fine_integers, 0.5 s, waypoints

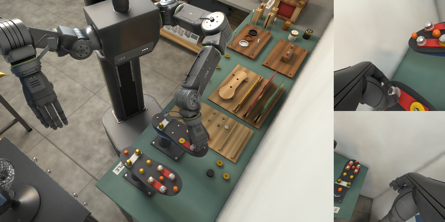R 434 -367 476, 0 0 -100, 100 0 0, 81, tips 13 -10 103, 18 89 104, 3 90 105, -11 90 102, -24 88 86. L 620 -16 198, -2 1 -100, -100 4 2, 5, tips 13 -26 104, 13 -51 105, 6 -37 55, -8 -34 49, -18 -33 44. Base. Camera 891 -315 1015, -47 30 -83, 52 85 2
43366,-36743,47625,-22191,-22198,-5,8060,1253,-1035,10329,1775,8899,10427,330,8962,10528,-1055,8990,10218,-2366,8784,8576,62031,-1617,19829,21690,-22633,-250,544,1277,-2617,10415,1299,-5133,10511,579,-3709,5454,-819,-3389,4888,-1776,-3303,4418,0,0,0

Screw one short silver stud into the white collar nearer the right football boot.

43361,-36847,47597,-22198,-22199,0,8060,1252,-1034,10329,1776,8898,10428,330,8961,10529,-1056,8989,10218,-2367,8784,8577,62055,-1605,19908,4789,-31051,-144,0,1266,-4071,10021,1585,-3705,9939,579,-3809,5254,-812,-3574,4705,-1759,-3372,4318,55,-50,-2
